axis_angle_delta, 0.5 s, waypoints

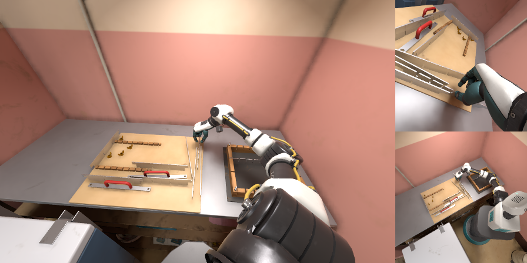R 462 -498 81, 5 4 -100, 80 59 7, 4, tips 15 33 124, 16 61 126, 6 43 74, -10 40 66, -21 40 59. Base. Head -45 38. Camera 66 -68 630, 53 -56 -64, -71 -70 2

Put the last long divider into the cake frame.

position: -0.1 0.1 -3.0; rotation: 0.15 0.08 -0.99 0.5; gripper: 0.5; thumb: 0.0 0.0 0.0; index: -0.1 0.1 0.0; middle: 0.0 0.0 0.0; ring: 0.0 0.0 0.0; little: -0.1 0.0 -0.1
base: 0.0 0.0 0.0
